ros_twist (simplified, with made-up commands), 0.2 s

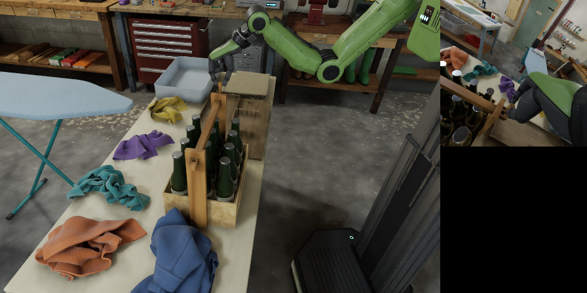R 624 -185 336, 3 10 -99, 97 -25 0, 4, tips 16 33 124, 16 59 125, 7 45 63, -10 43 55. Base. Camera 678 723 773, -5 -79 -61, -100 6 1

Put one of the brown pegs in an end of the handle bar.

twist: {linear: {x: -0.003, y: 0.013, z: 0.004}, angular: {x: 0.02, y: 0.00, z: 0.04}}
gripper: {position: 0.000}
thumb: {thumb_x: 0.000, thumb_y: 0.000, thumb_z: 0.000}
index: {index_x: 0.000, index_y: 0.000, index_z: 0.000}
middle: {middle_x: 0.000, middle_y: 0.000, middle_z: 0.000}
ring: {ring_x: 0.000, ring_y: 0.000, ring_z: 0.000}
cmd_vel: {linear: {x: 0.000, y: 0.000}, angular: {z: 0.00}}
